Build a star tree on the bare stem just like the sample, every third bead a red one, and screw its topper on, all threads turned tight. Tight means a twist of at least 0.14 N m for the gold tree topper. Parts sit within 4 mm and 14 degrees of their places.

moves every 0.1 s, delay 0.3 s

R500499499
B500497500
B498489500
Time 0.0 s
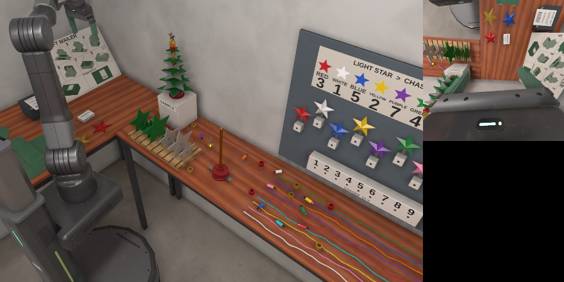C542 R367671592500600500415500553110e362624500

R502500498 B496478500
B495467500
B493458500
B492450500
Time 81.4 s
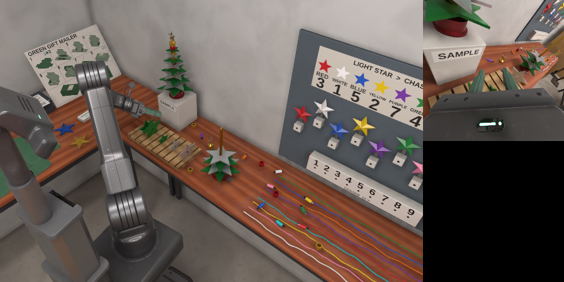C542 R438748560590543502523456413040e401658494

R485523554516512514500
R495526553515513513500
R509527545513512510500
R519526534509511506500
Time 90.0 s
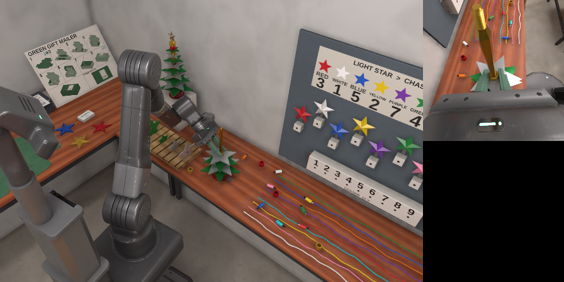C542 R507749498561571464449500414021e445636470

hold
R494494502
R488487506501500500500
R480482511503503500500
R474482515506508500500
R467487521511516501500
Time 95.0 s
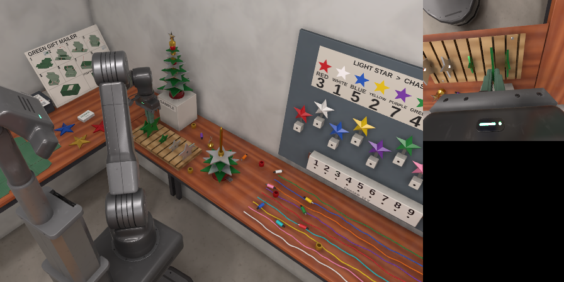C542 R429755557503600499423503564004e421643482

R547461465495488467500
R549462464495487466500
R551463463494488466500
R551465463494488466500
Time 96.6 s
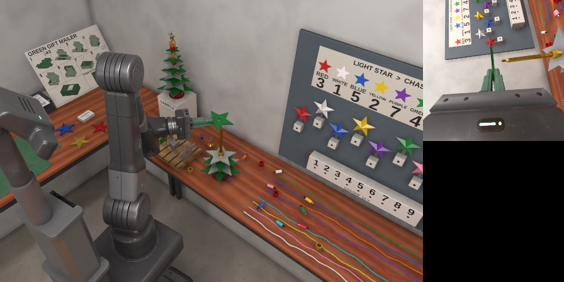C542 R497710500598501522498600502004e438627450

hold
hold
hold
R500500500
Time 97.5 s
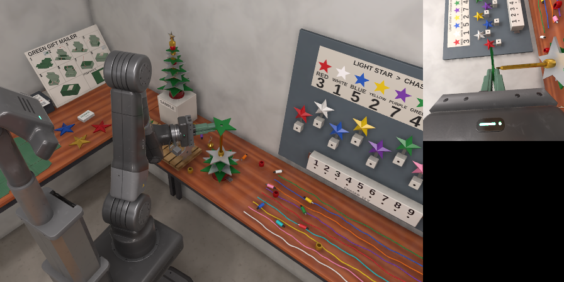C542 R499714498597500523500600500004e441628455

R500505499
R500505499
R500505499
R500506499
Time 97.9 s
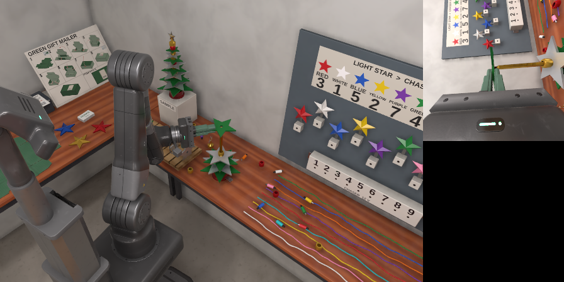C542 R499716498597500523500600500004e442630458

hold
R500501500
hold
R500500500500499500500
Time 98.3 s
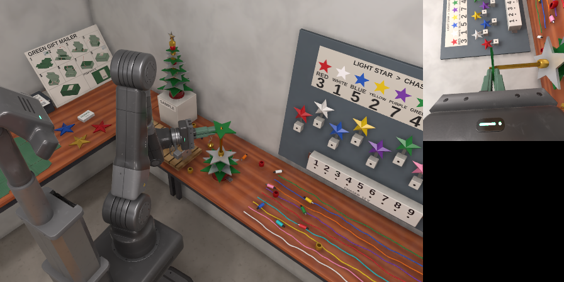C542 R499719498597499523501600500004e443631461

hold
hold
R500508500
R500517500
R500529500
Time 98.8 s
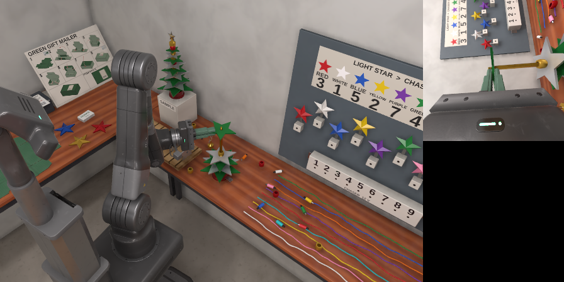C542 R499719498597499523501600500004e444632462

R500538500500500501500
R501542501
R500539501
R500531500
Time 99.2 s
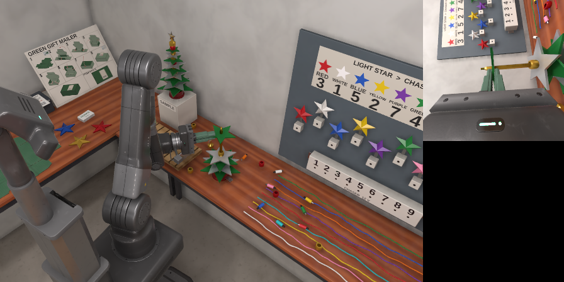C542 R499726498597499524501600500004e447637471

R500522500
R500514500
R500508500
R500503500
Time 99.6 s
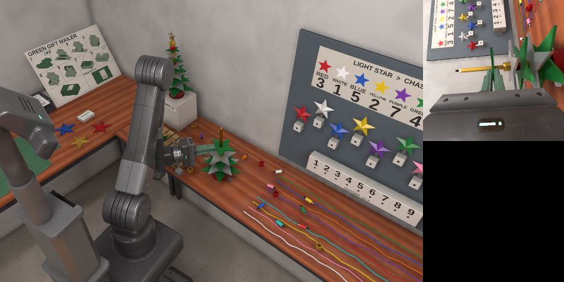C542 R499742498597500523500600500004e452652490

R500500500500500500500
hold
hold
R500499500500500500510
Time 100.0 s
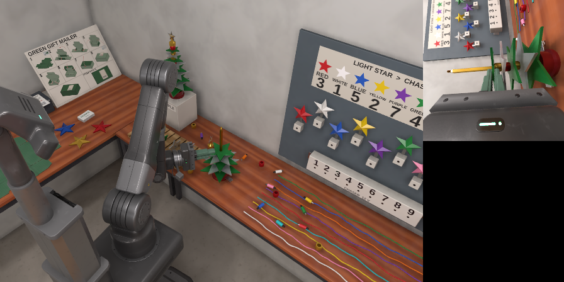C542 R499746498597500523500600500004e454657495

R500499500500500500509
hold
hold
hold
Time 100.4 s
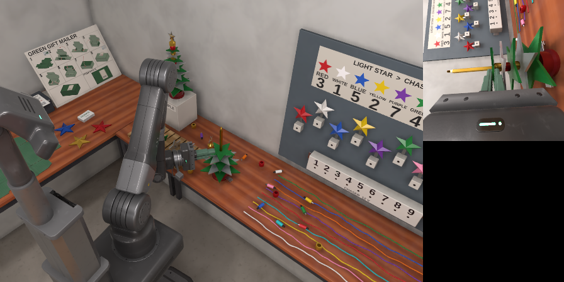C542 R499746498597500522500600500004e453657495

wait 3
R492500497
R483500494499500500500
R476499488496501502500
R476499480492504506500
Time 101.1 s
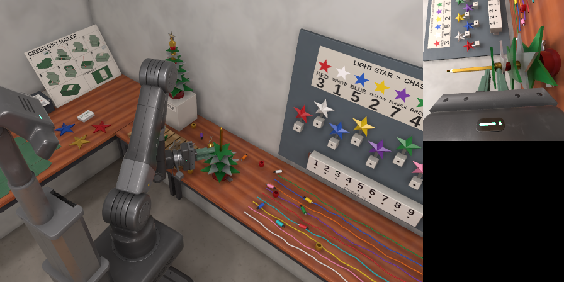C542 R499746498597500523500600500013e454657495

R490499468485508511500
R508500457479512516500
R527503451476514519500
R539506451477514520500
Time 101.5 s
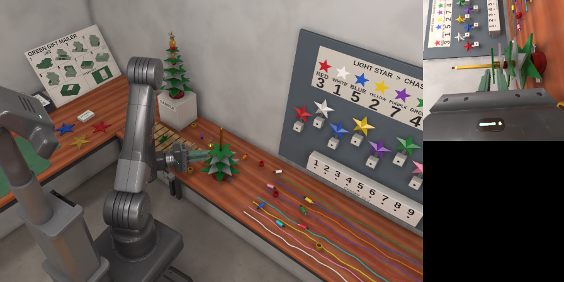C542 R491746494598506520496600494013e441654495

R546507455479512519500
R548507458482509517514
R550507461484507516500
R551507463485505515527
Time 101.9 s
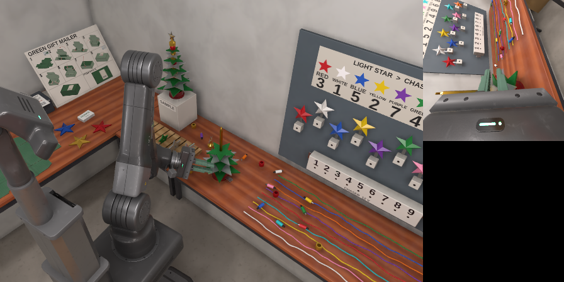C542 R500748474594533496467588466013e448638473

R551507464486503513500
R552507465487502513500
R552507466488500512500
R552508466489499512500
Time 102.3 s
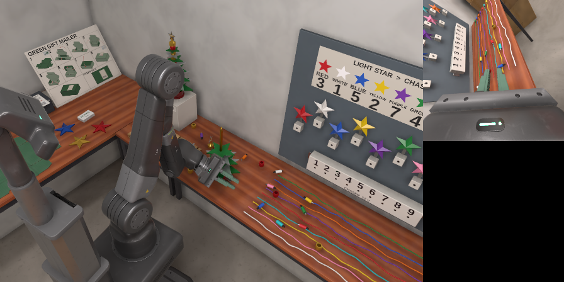C542 R521751457582552475443566451026e463633453

R552508465490499511500
R552509466490498511500
R552510467490497511500
R552511467491496510500
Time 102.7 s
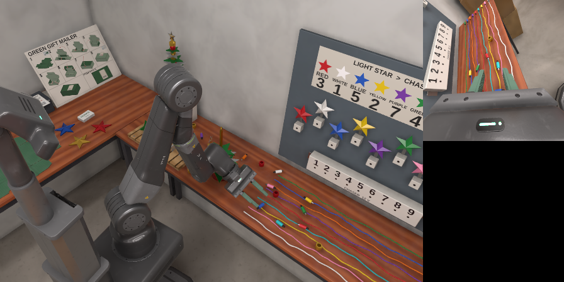C542 R543755442571561465432545442040e475635443

R551512467491495510500
R550514467491495510500
R546517470491494510500
R540519474491494509500
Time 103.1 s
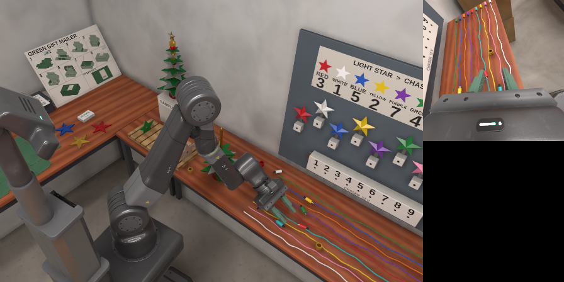C542 R566759428562567459429525434040e488641436

R528519482493496506500
R517518489496497504500
R508514495
R502509499
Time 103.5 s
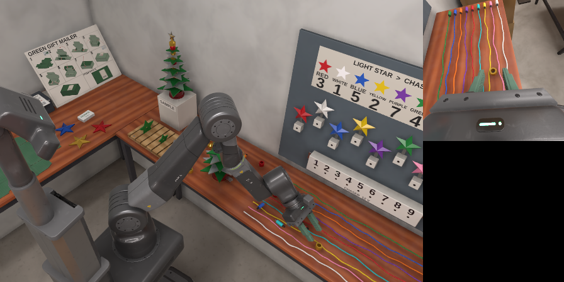C542 R585766414555570455433505426040e502650431

hold
hold
hold
hold
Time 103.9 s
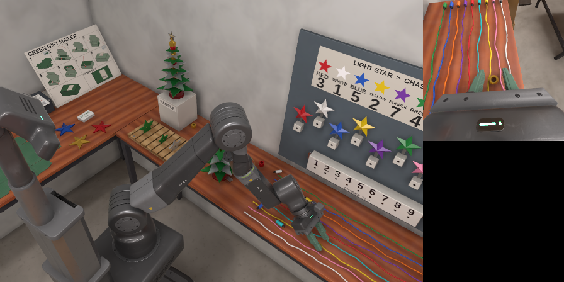C542 R590772411554571454435500424040e508656430

hold
R498499500
R498499501
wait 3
R499505500
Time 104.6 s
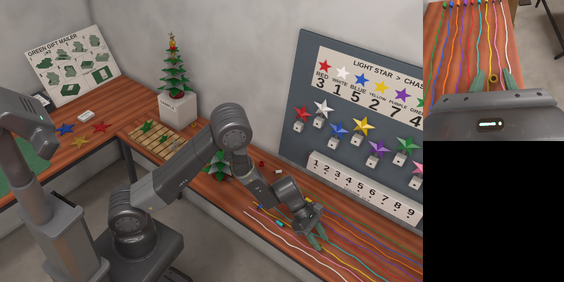C542 R590772411554571454435500424040e508656430

R498510501
R498513502
R498511502
R499508501
R499504500
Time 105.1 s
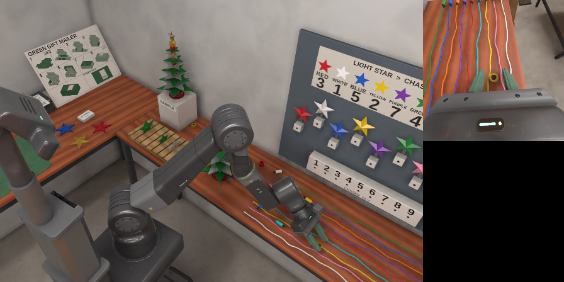C542 R590775412554571454435500424040e509658430

R499502500
hold
hold
R498499500500500501460
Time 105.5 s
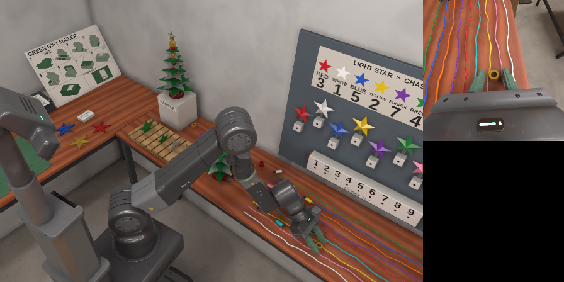C542 R590779412554571454435500424040e512660430

hold
R499499500
hold
hold
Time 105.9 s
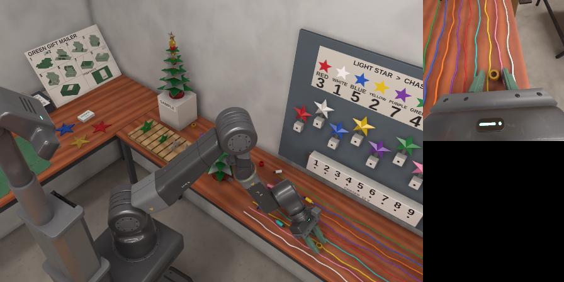C542 R590779412553571454435500424040e512660431

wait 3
R499490500
R497480502
R489470510499497500500
R481464520499494500500
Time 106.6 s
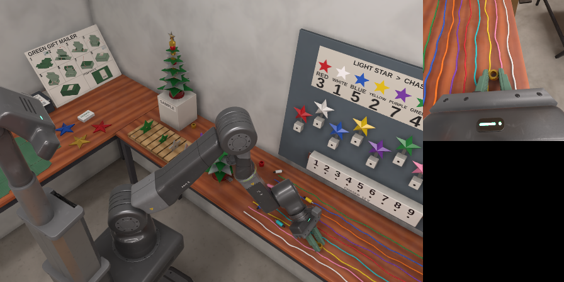C542 R590779412553571454435499424022e512660431

R473460528499492501500
R467460534499491502500
R464462537499490501500
R462464539500490501500
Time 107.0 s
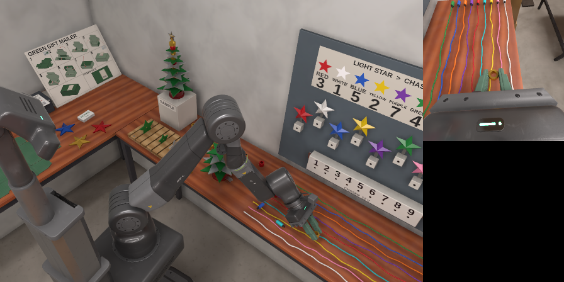C542 R584766418556571457439499420022e503652433

R462465540500490501500
R462466540500490500500
R461467540500490499500
R461466540500490499500
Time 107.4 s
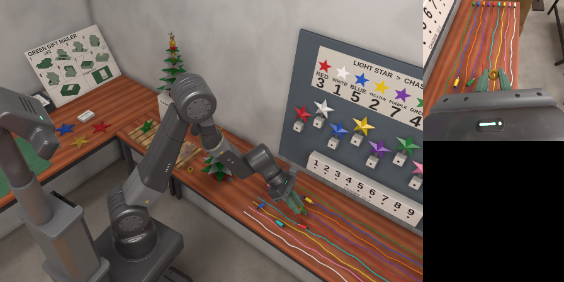C542 R569750435560571464452497412022e484638437

R460467541500489499500
R460468541500489499500
R460468542501489499500
R460468542501489499500
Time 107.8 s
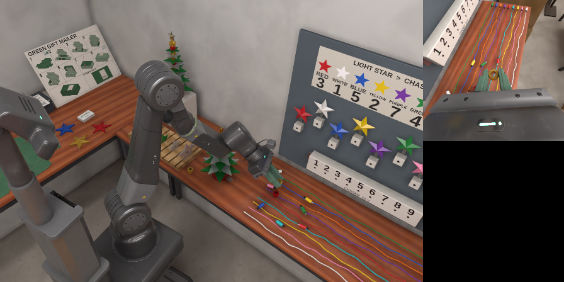C542 R553735452566570474466497406022e463629438

R460470542501488499500
R460471542501487499500
R459472543501487499500
R458474544501487500500
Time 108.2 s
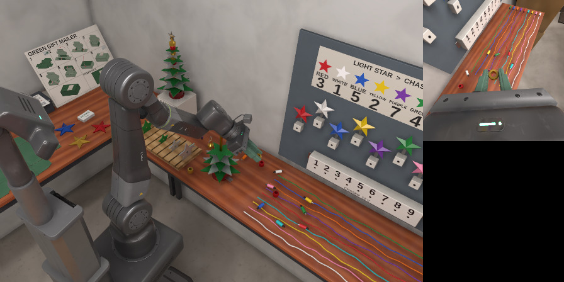C542 R536722470571569486482498402022e444623433

R459480543501486501500
R462488539501486502500
R470497530500489503500
R480505521499493502500
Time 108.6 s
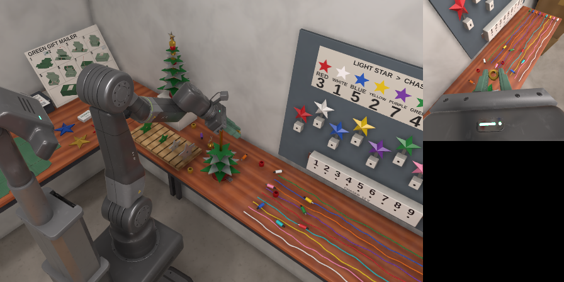C542 R518711488573568500501500400022e434622425

R490508511500496501500
R496508504
hold
hold
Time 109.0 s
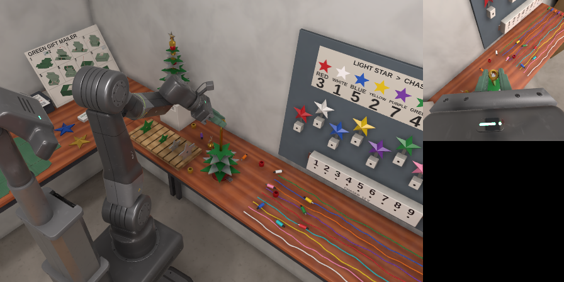C542 R507710499571570510515499401022e432622424

hold
R500500500
R500501500
R500504499
R501507498500499501500
R501509499
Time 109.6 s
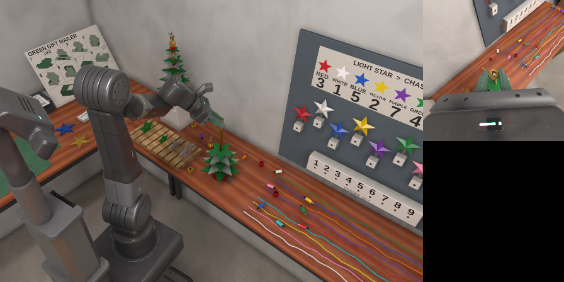C542 R506712500570570511515500401022e432622425

R500511500
R499513500
R499517500
R500526499
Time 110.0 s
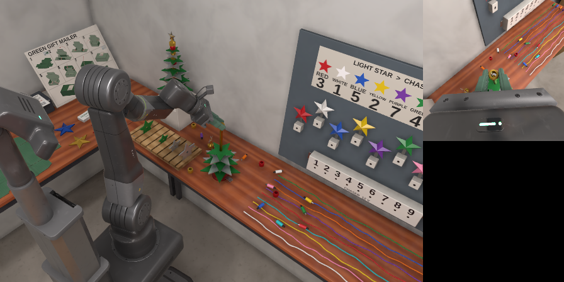C542 R507714499569571512516500401022e432622426

R500535500
R500541500
R500541500
R500533499
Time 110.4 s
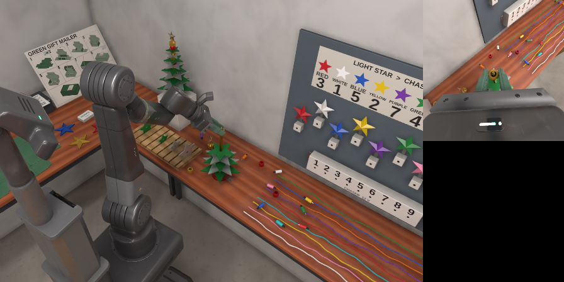C542 R506722499570571512516500401022e435622431

R499524499
R499514499
R500508499
R500503499
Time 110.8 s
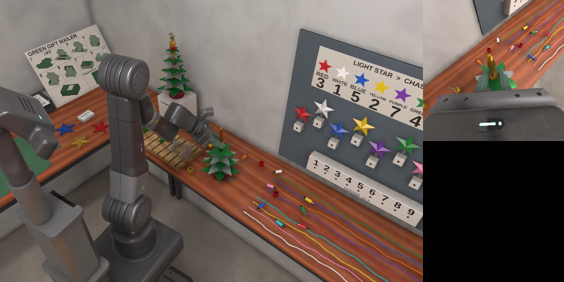C542 R507739500570571511516500401022e441625444

hold
hold
R500500499500500500511
hold
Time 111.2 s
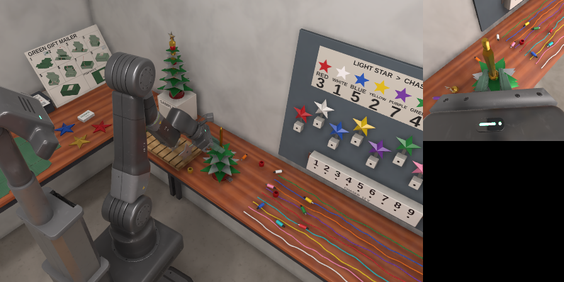C542 R507743499570571512516500401022e444627448

hold
hold
R499499500
hold
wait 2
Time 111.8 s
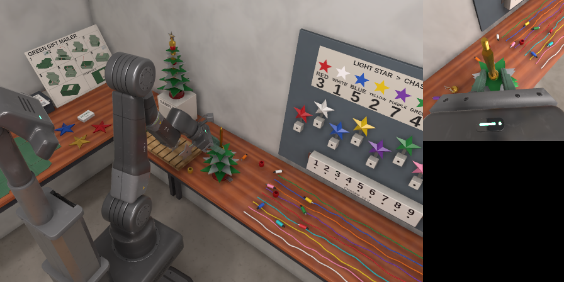C542 R507743499569571512516500401033e444627448

hold
hold
R501500499
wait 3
R493493498
R485487498499500501500
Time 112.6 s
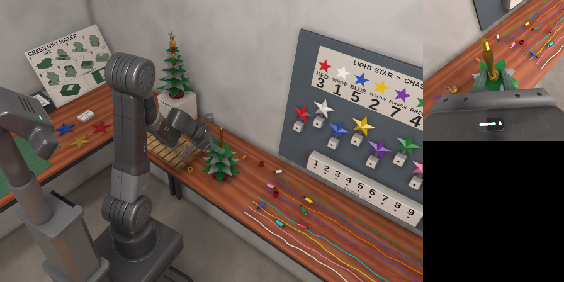C542 R507743499569571512516500401033e444627448

R476485501497496504500
R469489507494491509494
R463500518489485516500
R460512528486480522487
R459520534485477525500
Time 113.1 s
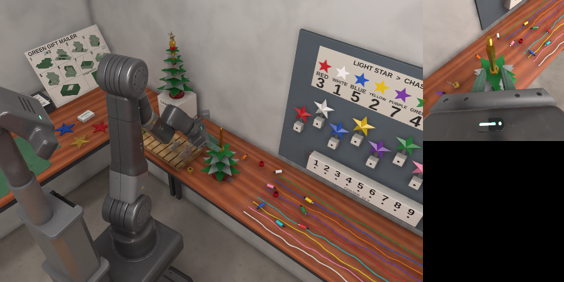C542 R501739499567573512519499402033e439625443

R459522534485476526500
R462521530487477526500
R468519525489479524500
R478517517491484519500
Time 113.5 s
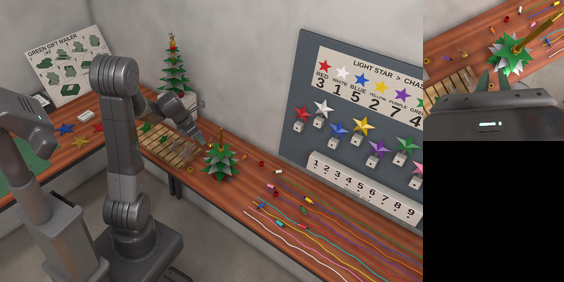C542 R485743510541591511546491412020e435625444

R486517509494490513500
R494514503497495507500
R498509500
R500504499
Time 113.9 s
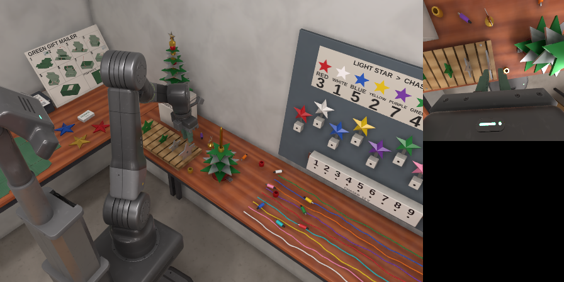C542 R471751521506600502572497431020e438630458

hold
hold
hold
R500500499
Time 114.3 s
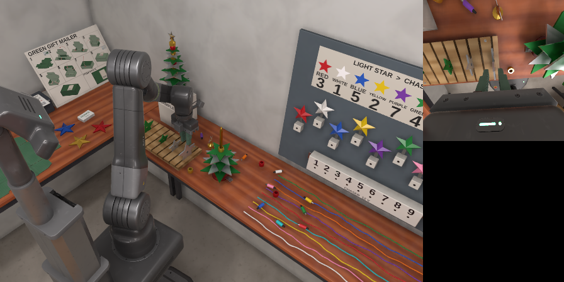C542 R469756522500600500575500434020e440632463

hold
R500500498
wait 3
R500507499
R500514499500499500500
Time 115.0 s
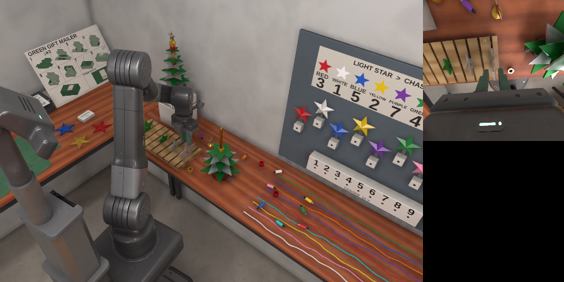C542 R469756522500600500575500434020e440632463

R500518500
R500518500
R500513499
R500508498
hold
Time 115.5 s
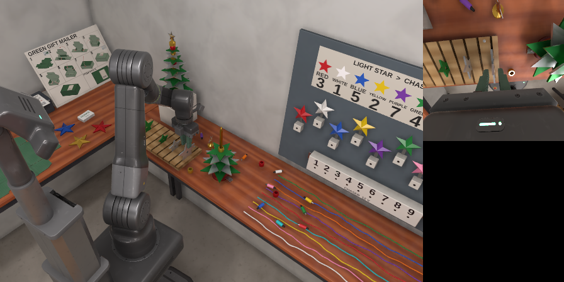C542 R469761522500600499576499435020e440634467

hold
hold
R499499499500500501480
hold
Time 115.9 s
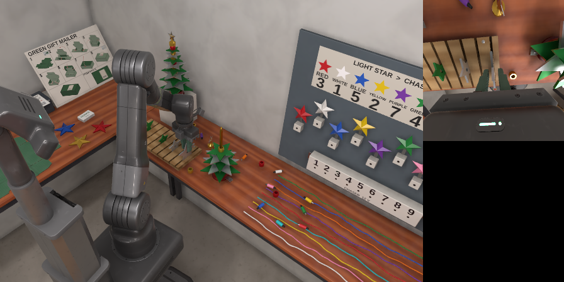C542 R470765522500600500576500435020e441635470

hold
hold
hold
hold
